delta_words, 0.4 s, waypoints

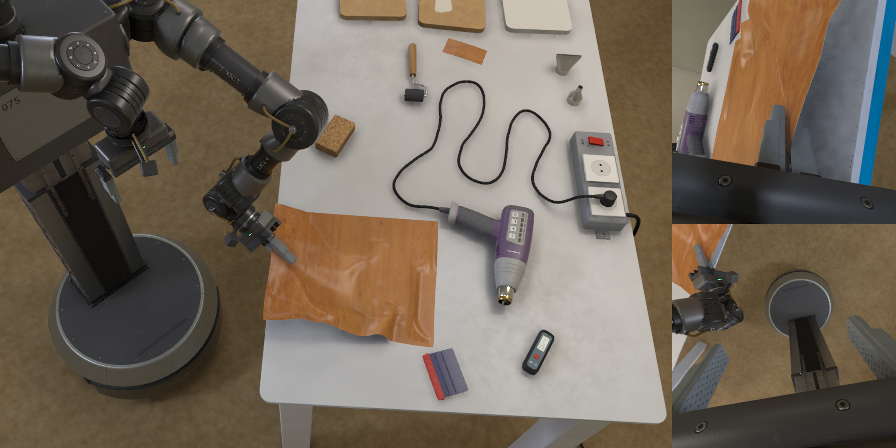R -288 1061 696, 0 100 0, -74 0 -68, 110. L -41 1502 763, 74 43 -52, -47 88 5, 2. Camera 1543, 4 87 50, 100 -5 0

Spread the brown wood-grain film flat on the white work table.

R left 1 away 1 tipaway 0 L left 12 down 18 away 3 tipright 4 open 11
